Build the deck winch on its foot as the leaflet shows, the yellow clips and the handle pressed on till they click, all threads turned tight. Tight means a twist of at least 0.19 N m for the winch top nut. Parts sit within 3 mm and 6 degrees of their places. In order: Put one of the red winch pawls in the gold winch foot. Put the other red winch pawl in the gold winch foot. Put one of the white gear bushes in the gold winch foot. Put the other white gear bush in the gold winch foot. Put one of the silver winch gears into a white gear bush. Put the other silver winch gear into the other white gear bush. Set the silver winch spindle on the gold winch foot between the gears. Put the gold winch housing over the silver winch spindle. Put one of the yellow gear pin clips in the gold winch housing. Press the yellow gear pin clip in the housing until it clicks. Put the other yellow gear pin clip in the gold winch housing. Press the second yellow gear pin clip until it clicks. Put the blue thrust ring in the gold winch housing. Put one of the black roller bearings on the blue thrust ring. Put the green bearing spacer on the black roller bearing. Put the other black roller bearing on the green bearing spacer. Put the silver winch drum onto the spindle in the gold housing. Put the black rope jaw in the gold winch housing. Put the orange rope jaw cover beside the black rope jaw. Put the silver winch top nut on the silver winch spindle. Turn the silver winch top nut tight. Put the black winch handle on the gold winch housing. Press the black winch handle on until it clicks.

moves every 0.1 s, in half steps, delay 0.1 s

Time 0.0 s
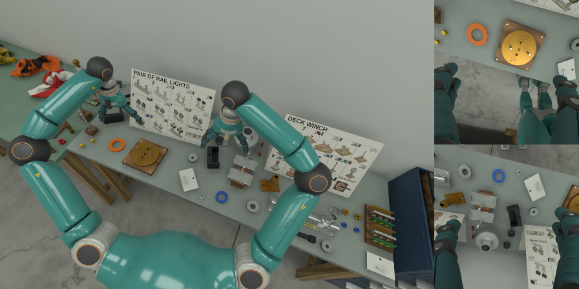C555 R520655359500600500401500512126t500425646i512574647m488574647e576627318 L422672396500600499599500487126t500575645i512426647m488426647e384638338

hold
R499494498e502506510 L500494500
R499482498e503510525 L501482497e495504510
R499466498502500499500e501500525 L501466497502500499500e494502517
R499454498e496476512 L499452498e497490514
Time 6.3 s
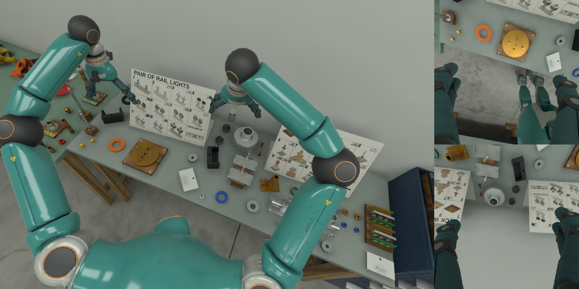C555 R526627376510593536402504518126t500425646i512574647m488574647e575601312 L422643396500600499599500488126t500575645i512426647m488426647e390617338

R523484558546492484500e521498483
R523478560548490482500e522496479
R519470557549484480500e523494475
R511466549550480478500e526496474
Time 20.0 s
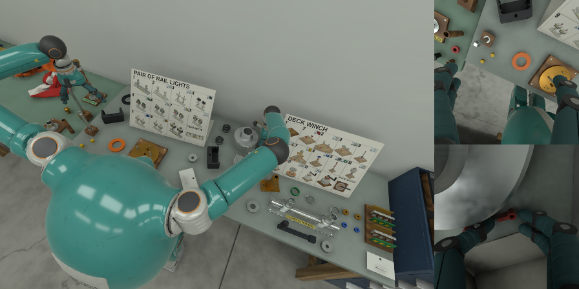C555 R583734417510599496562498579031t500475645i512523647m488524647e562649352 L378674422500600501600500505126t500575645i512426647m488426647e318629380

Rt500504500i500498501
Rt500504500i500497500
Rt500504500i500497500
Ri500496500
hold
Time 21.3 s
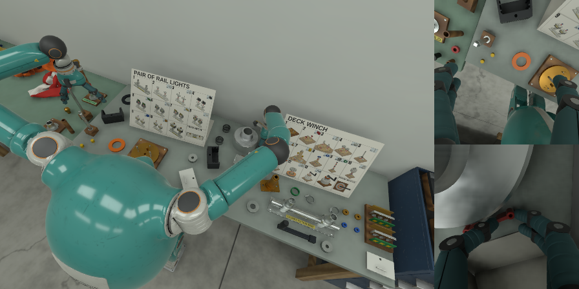C555 R583733417510599496562498579023t500481645i512518648m488524647e562648351 L378674422500600501600500505126t500575645i512426647m488426647e318629380

R500492500
hold
hold
R491476495500504500500
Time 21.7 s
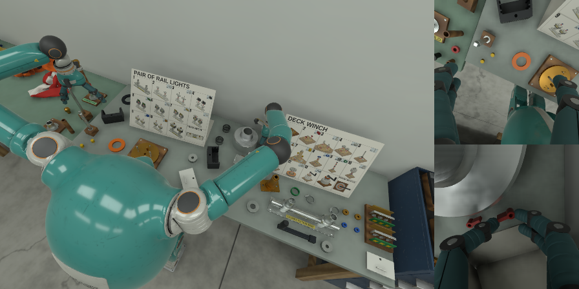C555 R584730417510599496562498579023t500481645i512518648m488524647e562646351 L378674422500600501600500505126t500575645i512426647m488426647e318629380

R481448487500510500500
R467428473500520500500e511436466
R451428460500526500500
R435432450502530501500
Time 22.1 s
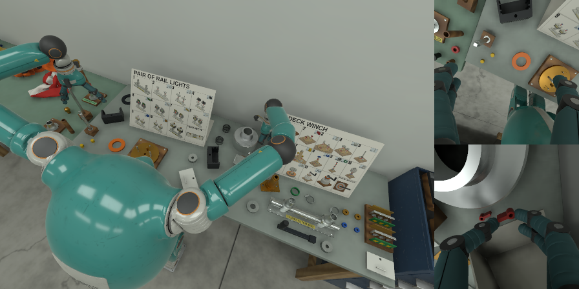C555 R580721414510599495568497574023t500481645i512518648m488524647e564639347 L378674422500600501600500505126t500575645i512426647m488426647e318629380

R428436448502532501500
R419450449500534500500
R410462456499534502500
R401474463501532503500e494466483
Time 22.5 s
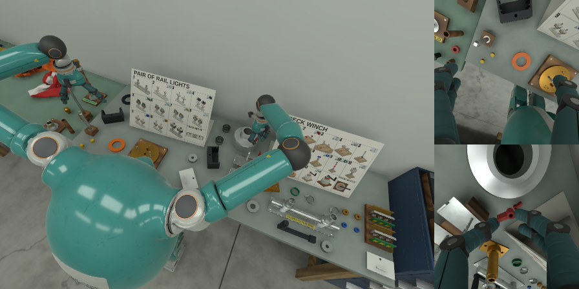C555 R565707403509599494583496556023t500481645i512518648m488524647e566626335 L378673422500600501600500505126t500575645i512426647m488426647e318629380

R397482468501532503500e487466495
R393490471500534500500
R391494477500534500500
R390500481499532502500
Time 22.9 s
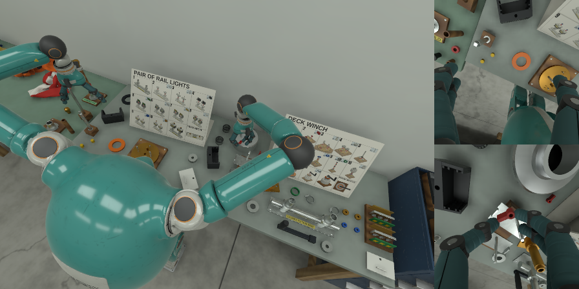C555 R543703396508599493594495535023t500481645i512518648m488524647e564619334 L378673422500600501600500505126t500575645i512426647m488426647e318629380

R392502481501532503500
R391504483502534501500e463478542
R390504485500534500500e454476549
R390508485500534500500e448482555
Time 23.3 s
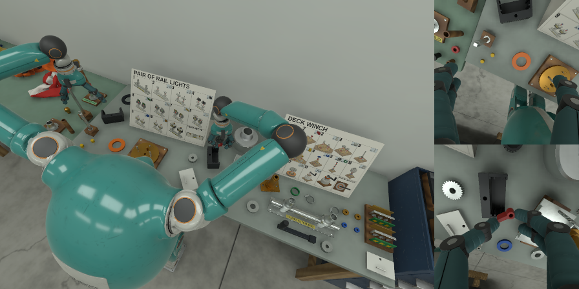C555 R520703391506600492599495511023t500481645i512518648m488524647e558615341 L378674422500600501600500505126t500575645i512426647m488426647e318629380

R392508488502532501500e445480552
R392512488499532502500e439486556
R390510487499534502500e433486554
R392510488502534501500e421484552
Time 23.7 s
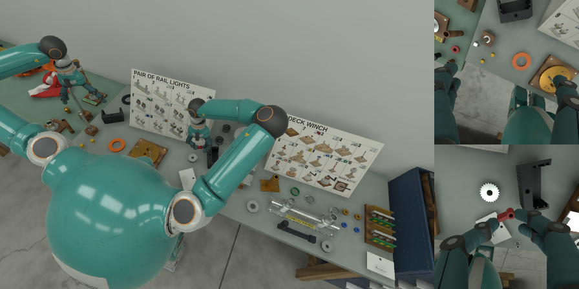C555 R496705388505599491599494487023t500481645i512518648m488524647e546611353 L378674422500600500600500505126t500575645i512426647m488426647e318629380

R392512488500532500500
R392512488500532500500
R391516489500534500500
R391518489500534500500
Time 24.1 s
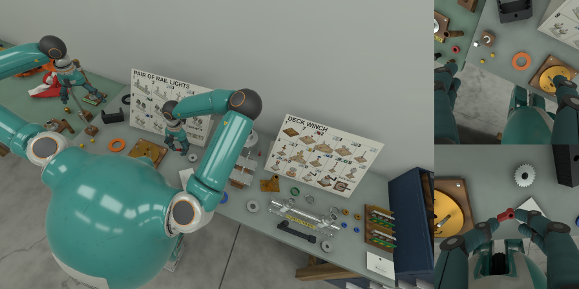C555 R473708385504599490593493464023t500481645i512518648m488524647e528609364 L378674422500600501600500505126t500575645i512426647m488426647e318629380

R393520490500532500500
R394522493502532501500e397506526
R396528493500532500500e394510521
R399532497500524500500e403524520
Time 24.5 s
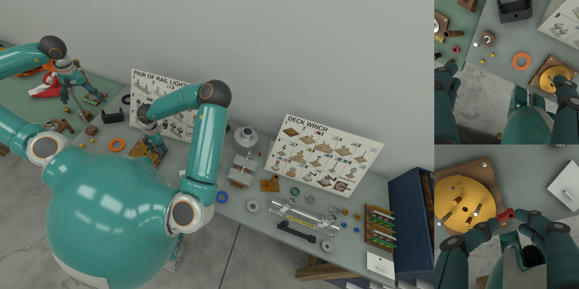C555 R450712383502599490581492443023t500481645i512518648m488524647e507610371 L378674422500600501600500505126t500575645i512426647m488426647e318629380

R405536497499516502500e415534517
R423534499501508503500
R446532501
R471518502
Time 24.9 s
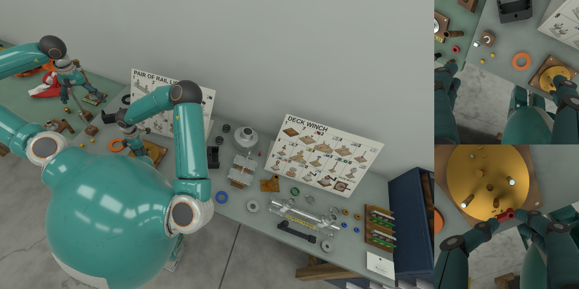C555 R430720382501599490573492432023t500481645i512518648m488524647e488616375 L378674422500600501600500505126t500575645i512426647m488426647e318629380

R491506501500500500500
hold
hold
hold
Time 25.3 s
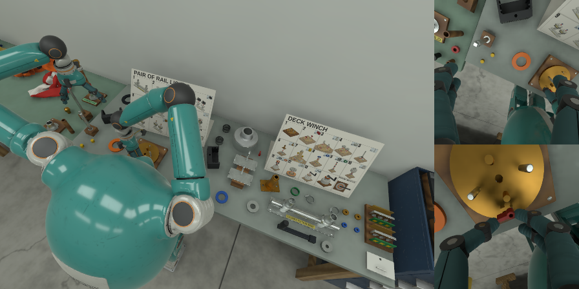C555 R426722383501599490573492432023t500481645i512518648m488524647e484618376 L378674422500600501600500505126t500575645i512426647m488426647e318629380

hold
R504506500499500497500
R505512498
R503512497499500497500
R503506499
